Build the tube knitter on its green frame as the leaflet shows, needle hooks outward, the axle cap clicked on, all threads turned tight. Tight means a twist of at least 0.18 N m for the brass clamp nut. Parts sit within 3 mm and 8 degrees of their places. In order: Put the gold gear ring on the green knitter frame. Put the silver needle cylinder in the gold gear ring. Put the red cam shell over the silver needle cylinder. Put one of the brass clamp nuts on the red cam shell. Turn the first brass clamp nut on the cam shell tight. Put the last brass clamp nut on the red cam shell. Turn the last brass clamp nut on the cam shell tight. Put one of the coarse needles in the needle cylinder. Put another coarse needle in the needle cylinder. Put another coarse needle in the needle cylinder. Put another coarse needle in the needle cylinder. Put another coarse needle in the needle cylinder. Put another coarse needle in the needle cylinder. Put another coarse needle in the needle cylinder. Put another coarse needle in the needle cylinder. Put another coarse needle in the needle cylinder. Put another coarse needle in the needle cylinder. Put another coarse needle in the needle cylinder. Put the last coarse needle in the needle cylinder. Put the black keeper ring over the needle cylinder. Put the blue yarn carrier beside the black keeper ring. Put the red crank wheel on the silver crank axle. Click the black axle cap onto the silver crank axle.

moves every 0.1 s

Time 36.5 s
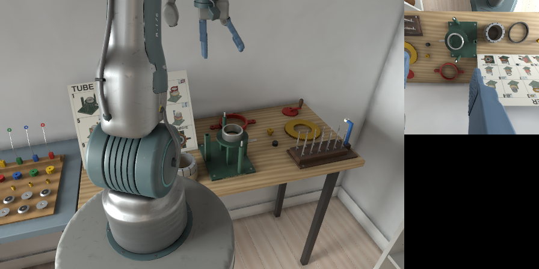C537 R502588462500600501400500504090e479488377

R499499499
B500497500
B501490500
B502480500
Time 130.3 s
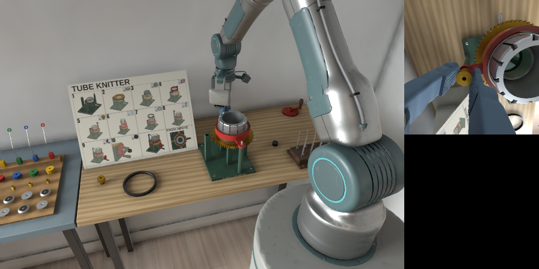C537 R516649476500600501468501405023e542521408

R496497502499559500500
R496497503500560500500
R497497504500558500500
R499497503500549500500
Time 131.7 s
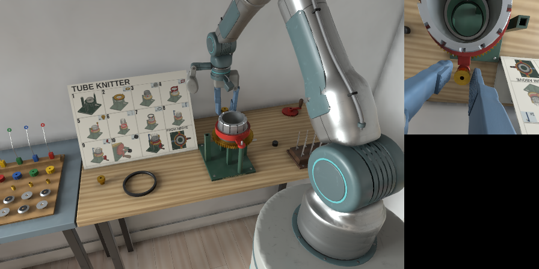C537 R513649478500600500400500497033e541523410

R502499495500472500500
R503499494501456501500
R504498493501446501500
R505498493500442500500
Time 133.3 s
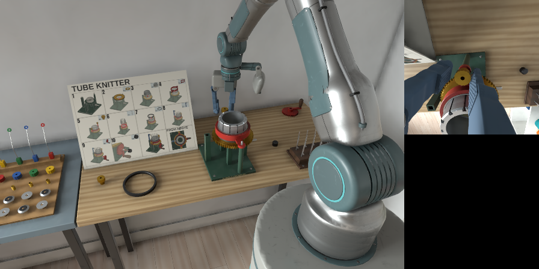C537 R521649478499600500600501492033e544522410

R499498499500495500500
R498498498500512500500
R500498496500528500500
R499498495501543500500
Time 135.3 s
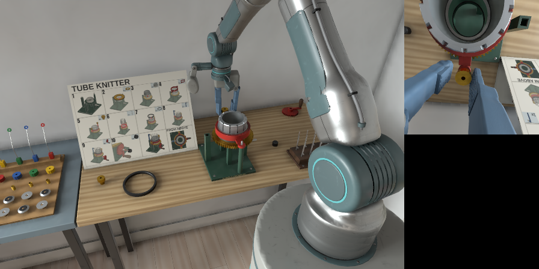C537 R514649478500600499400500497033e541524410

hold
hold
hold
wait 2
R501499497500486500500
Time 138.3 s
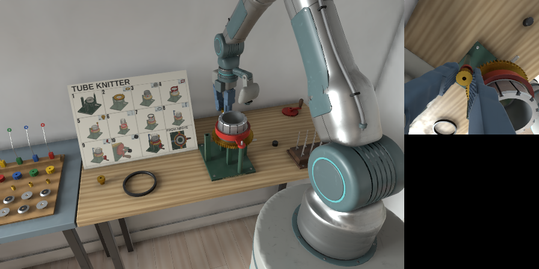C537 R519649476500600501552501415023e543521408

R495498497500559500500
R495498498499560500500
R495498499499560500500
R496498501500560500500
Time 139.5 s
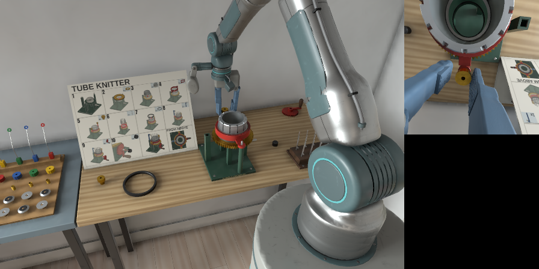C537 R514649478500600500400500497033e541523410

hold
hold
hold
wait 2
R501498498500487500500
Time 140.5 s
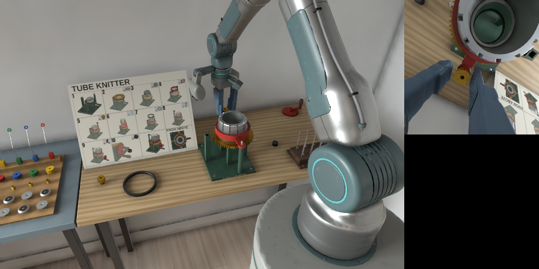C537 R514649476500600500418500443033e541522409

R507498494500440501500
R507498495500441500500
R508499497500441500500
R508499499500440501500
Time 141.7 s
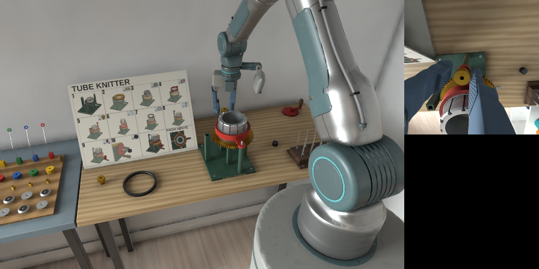C537 R521649478499600499600501492033e545522410

R498499499501495500500
R499498498500512500500
R500498496500528500500
R499498495500543500500
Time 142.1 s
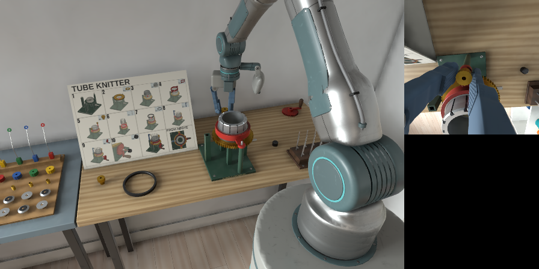C537 R520649478499600500599501486024e544522410

R498498494500554500500
R497498494500559500500
R496498495499559500500
R495498496499559500500
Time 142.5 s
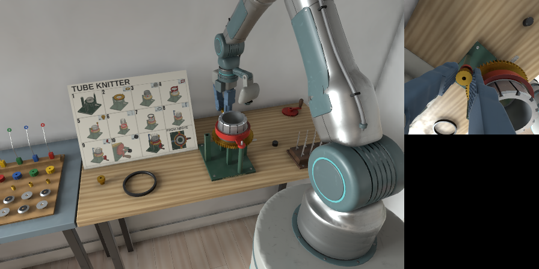C537 R519649476499600501552501414024e543521408

R495498497499560500500
R494498499500560500500
R495498500500559500500
R495498501500559500500
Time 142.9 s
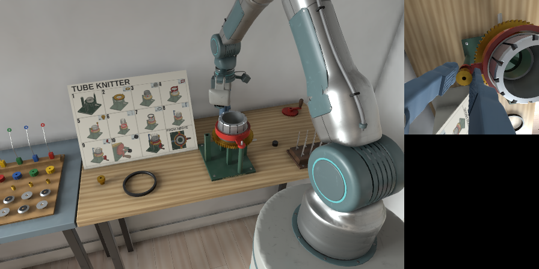C537 R516649476500600500468500405024e542522408

R496498502500559500500
R497498503500560500500
R497498504500558500500
R499498504501549500500
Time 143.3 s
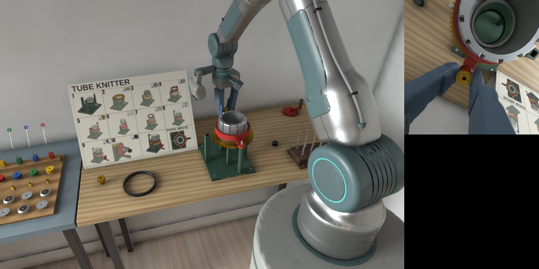C537 R514649477500600499407500463023e541523410

R499498503501536500510
R499498501501520500500
R498498500
R499498499
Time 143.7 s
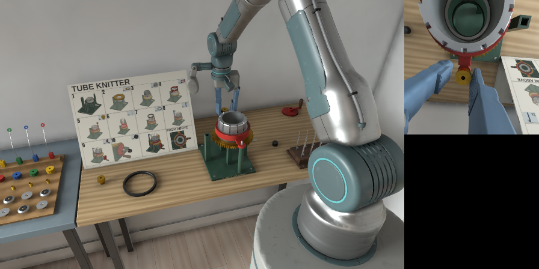C537 R514649478500600500400500497033e541523410

R500499499500500500500
hold
hold
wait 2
R501498497500487500500
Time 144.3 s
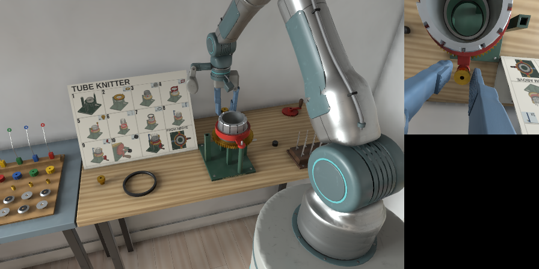C537 R513649478500600500400500497033e540524410

R502498495500472500500
R503498493500457501500
R504499493500447501500
R505499493501443501500
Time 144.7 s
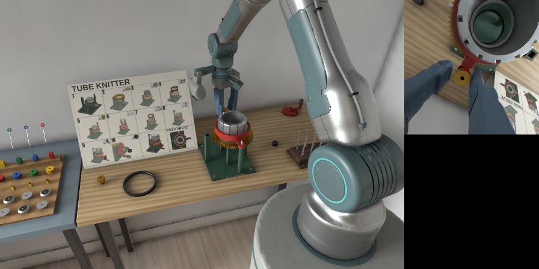C537 R514649476500600500418500443033e541522409

R506498494501442500500
R507498495500441500500
R508499497500441500500
R508499499500442501500
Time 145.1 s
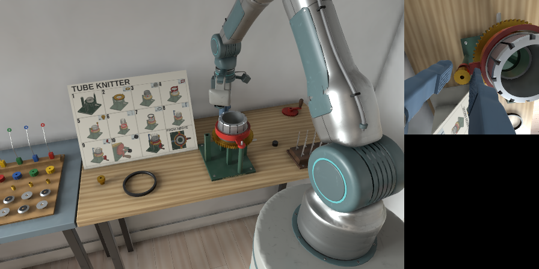C537 R517649475499600501489500401033e543521408

R508499500500442501500
R508499501500441500500
R507499502501441500500
R506498504501442500500
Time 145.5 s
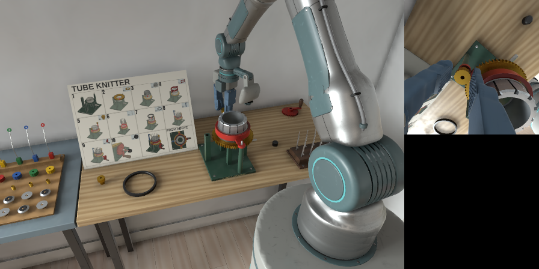C537 R519649476499600500568501427033e544521408

R505498505500444500500
R504499505500452500500
R502499504500464501467
R500498501501480501500
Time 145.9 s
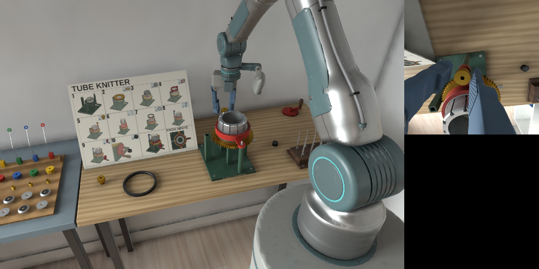C537 R521649478499600499599501487033e545522410

R499498499501495500500
R499498497500513499500
R500499496500528500500
R499499495500542500500
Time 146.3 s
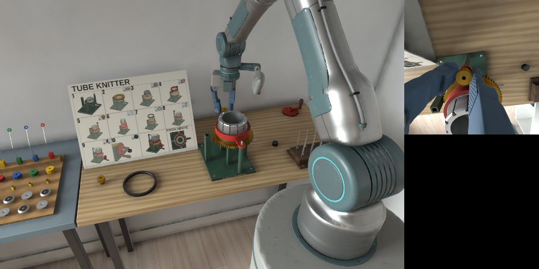C537 R520649478499600500597501474024e544522410

R498498494500553500500
R496498494499558500500
R495499496499560500500
R495499497500560500500
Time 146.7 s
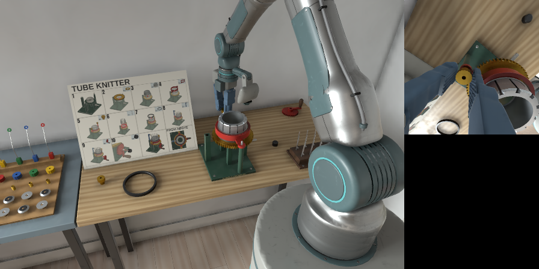C537 R518649476499600500548500412024e543521409

R495499498500558500500
R495499499500549500500
R496499500500537500500
R499498500500521500500
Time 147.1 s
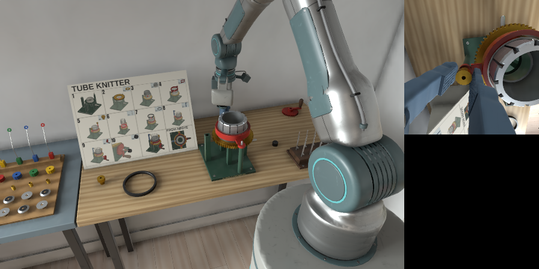C537 R516649475499600501480501402025e542521408

R501498499
hold
hold
R500498499500507500500
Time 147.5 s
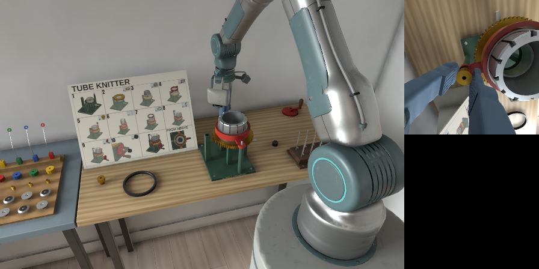C537 R516649476499600500473500404024e542521408

R500498499500516500500
R499498500500525500500
R498498500500530500500
R498498501500528500500
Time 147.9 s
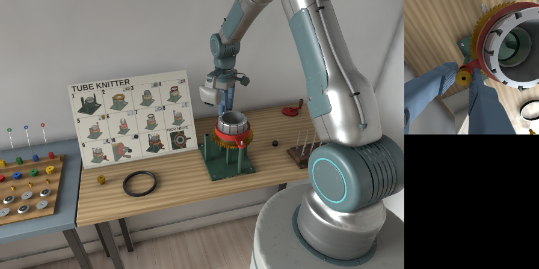C537 R515649476500600500444500417025e542522409

R499499501500521500500
R500499500500512500500
hold
hold
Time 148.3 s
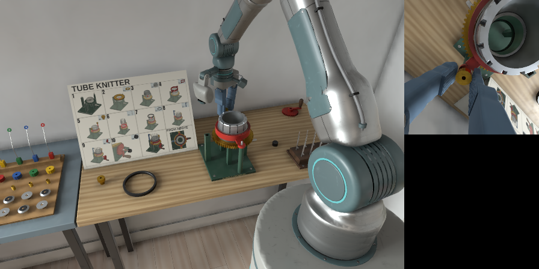C537 R515649476500600500429500429025e541522409

R501499500500508500500
R500499501500517500500
R500499502500525500500
R500499502501530500500
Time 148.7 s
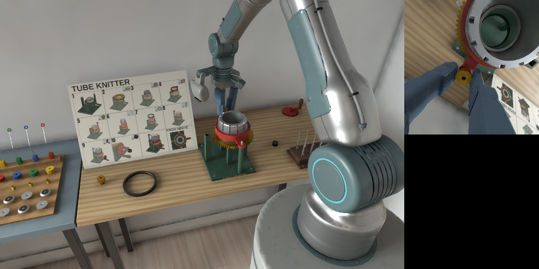C537 R514649477500600500416500446025e541523409

R500498502501528500500
R500498501500521500500
R500498501500512500500
hold
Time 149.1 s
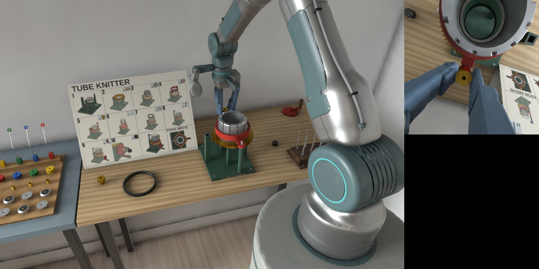C537 R514649478500600500404500474024e541523410

hold
R501498499500501500510
R501498499500501500509
hold
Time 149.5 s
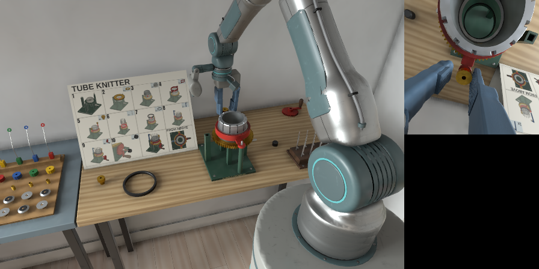C537 R514649478499600500403499475034e541523410

hold
R501498499
R500492499
R499484498
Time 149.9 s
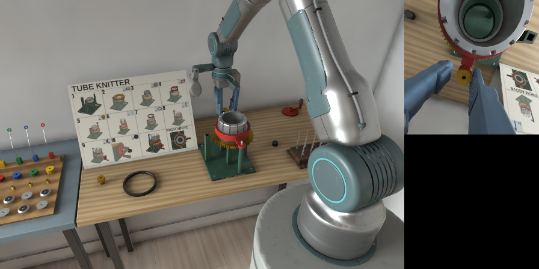C537 R514648478500600500403500475033e541523409

R499476498
R498473497
R489481493500499499500
R477492488500497499500
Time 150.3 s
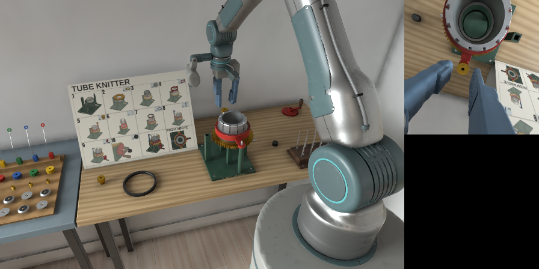C537 R513639477500600500403500475033e542519405

R462503480499496499500
R451508473499495500500
R443512469499494500500
R441513468499494499500
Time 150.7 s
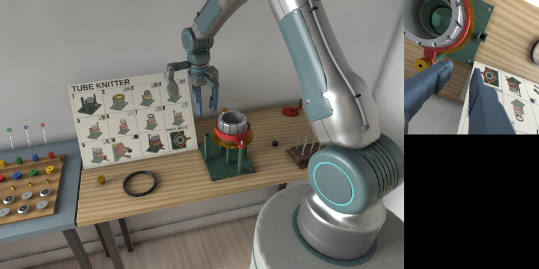C537 R492642466501600499405501468033e532520402

R440515468498494499500
R440516468498493499503
R441518468499492500500
R441520468500491500500
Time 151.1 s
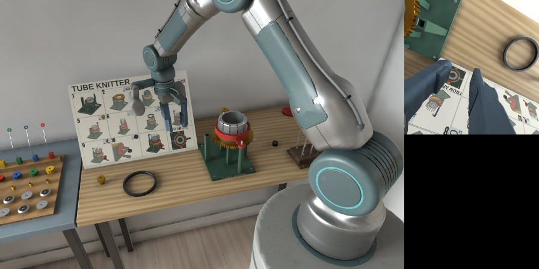C537 R467649452504600498409503458036e516527398

R442522470501489499500
R442524472501488500500
R442523473501488501500
R440521473501489503500
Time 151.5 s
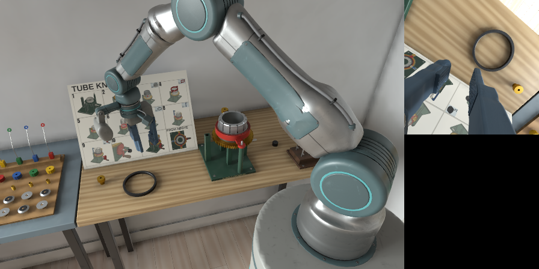C537 R446658440506600499416505446036e500538394

R439519473501490504500
R440519474500491504500
R446518477500492504500
R454516481500493503500
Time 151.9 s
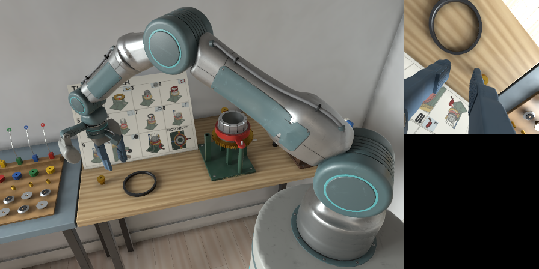C537 R418668427502600501426502433036e487552388

R469512487500495503500
R483509493
R494504497
hold
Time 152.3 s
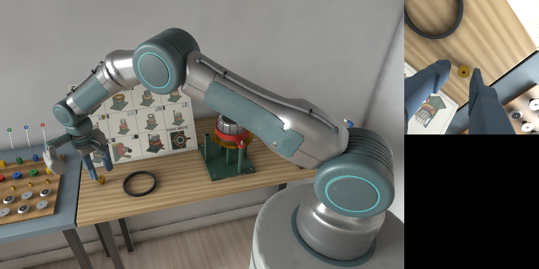C537 R408673423500600500429501430036e482560386

hold
R501498500
R500499500
R499502500
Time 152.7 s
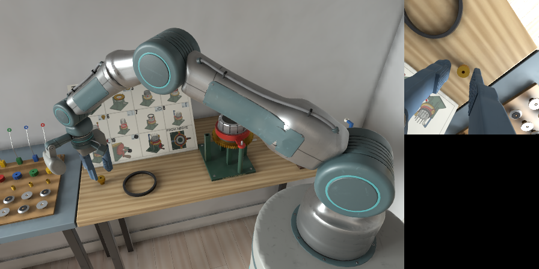C537 R408673423500600500429500430036e482560387

R498507501
R498513501
R499518501
R501516501
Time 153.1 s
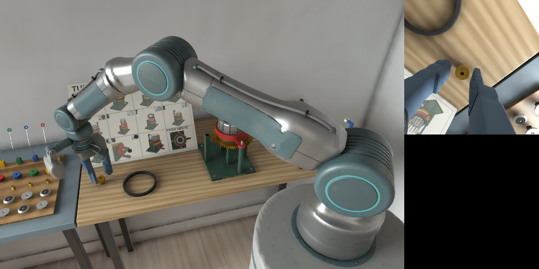C537 R407678424500600500429500430036e480565387

R502510501
R502504500
hold
hold
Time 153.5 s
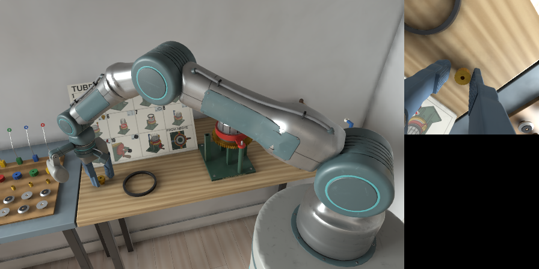C537 R407682425500600500429500430036e480567388

R501498499500500500464
hold
hold
hold
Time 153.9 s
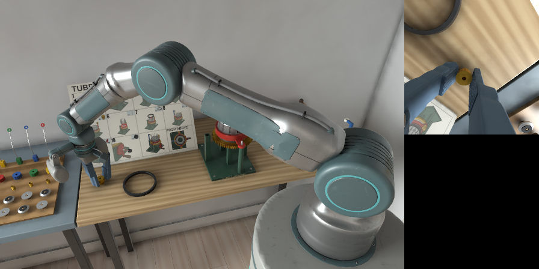C537 R407682425500600500429500430024e480567388

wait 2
R502492499
R505486500
R517480500499500501500
R531477501499501501500
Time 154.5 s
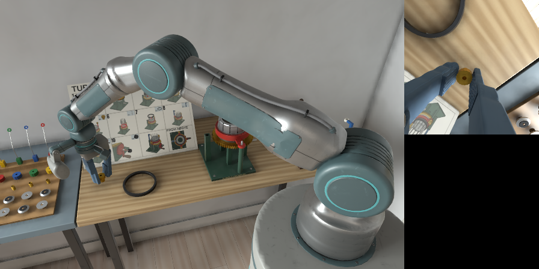C537 R410678425499600500429500430023e482561388

R547473502499503501500
R559472503499503500500
R565473502
R567475502500500498500
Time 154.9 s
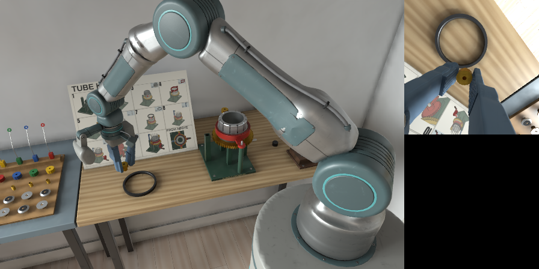C537 R433667427497600499426497432023e496540389

R568478500503498494500
R569480499505495491500
R569481499505493491500
R569480501504493494500
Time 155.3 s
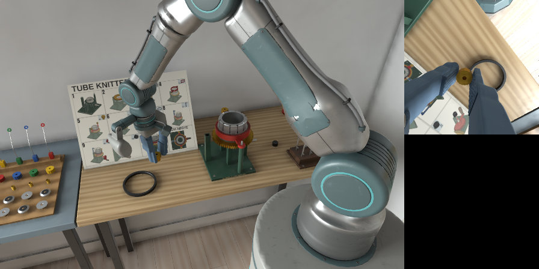C537 R461659428506600505431507428023e510525387

R569478502502494497500
R568477502500496499500
R568477502498497501500
R567477502498497502500
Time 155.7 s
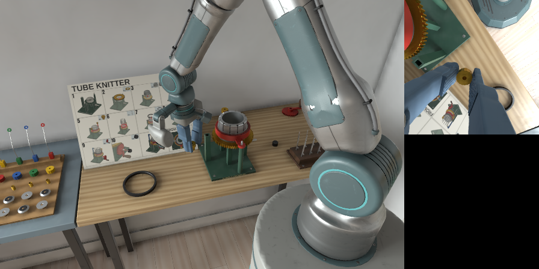C537 R490650430505600506436508424023e528512384

R567476503497497502500
R565477503497498502500
R559481503497499502500
R550486502498499502500
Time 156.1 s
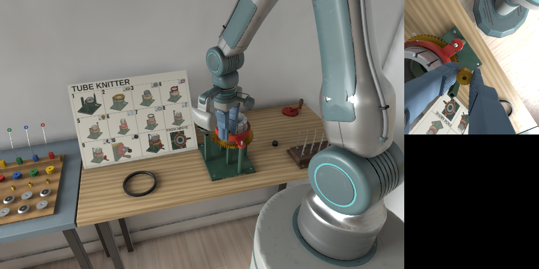C537 R516641432501600502438502421023e547504379

R535492501
R522497501499499500500
R510499501
hold
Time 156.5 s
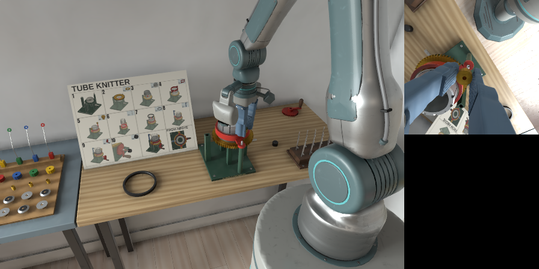C537 R527640433499600500439500421023e552503378

hold
hold
R500505498
R499511497
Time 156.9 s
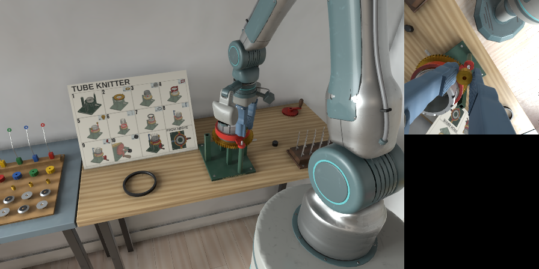C537 R527641433500600500439500421023e552503378

R498514497
R499513498
R500511499
R501509499
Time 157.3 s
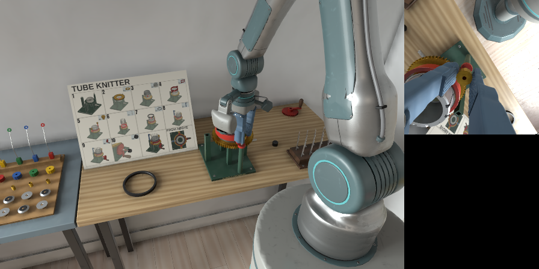C537 R526646432500600500439500421023e550505382

R501506500
hold
hold
R500500501500513500500
